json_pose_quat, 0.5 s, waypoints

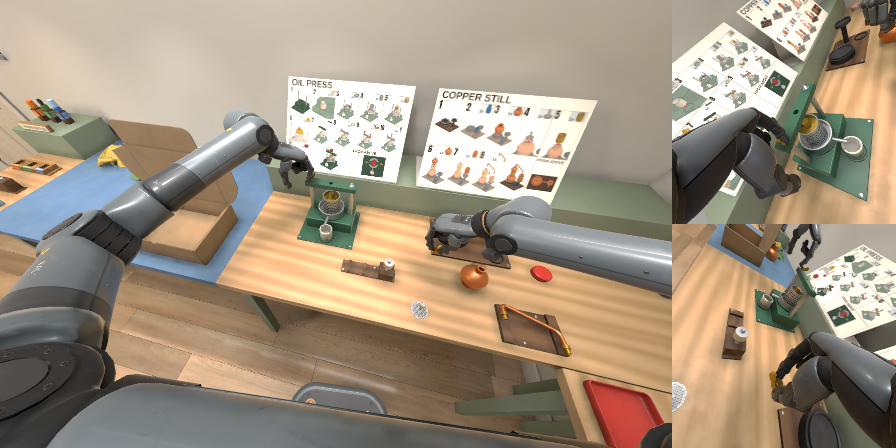R 515 -232 127, 1 0 -100, 64 77 0, 3, tips 17 32 124, 24 57 124, 6 45 64, -14 43 56. L 670 189 203, 0 -1 -100, -67 74 -1, 30, tips 16 -15 123, 27 -80 125, 6 -44 75, -13 -41 66. Base. Camera 126 5 646, 65 8 -76, 12 -99 0
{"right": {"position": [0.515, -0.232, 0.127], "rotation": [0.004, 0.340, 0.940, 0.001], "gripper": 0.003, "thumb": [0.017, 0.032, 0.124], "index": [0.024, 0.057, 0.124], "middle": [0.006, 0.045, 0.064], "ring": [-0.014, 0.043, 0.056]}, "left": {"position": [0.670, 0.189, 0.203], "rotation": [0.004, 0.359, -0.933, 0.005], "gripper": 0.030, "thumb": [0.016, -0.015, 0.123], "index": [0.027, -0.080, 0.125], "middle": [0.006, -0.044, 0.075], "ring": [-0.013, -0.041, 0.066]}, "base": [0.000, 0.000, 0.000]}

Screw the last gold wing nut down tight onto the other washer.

{"right": {"position": [0.516, -0.230, 0.127], "rotation": [0.002, 0.336, 0.942, -0.002], "gripper": 0.000, "thumb": [0.018, 0.041, 0.122], "index": [0.023, 0.049, 0.121], "ring": [-0.013, 0.043, 0.056]}, "left": {"position": [0.671, 0.192, 0.202], "rotation": [0.004, 0.357, -0.934, 0.005], "gripper": 0.022, "thumb": [0.016, -0.016, 0.123], "index": [0.026, -0.066, 0.123]}, "base": [0.000, 0.000, 0.001]}
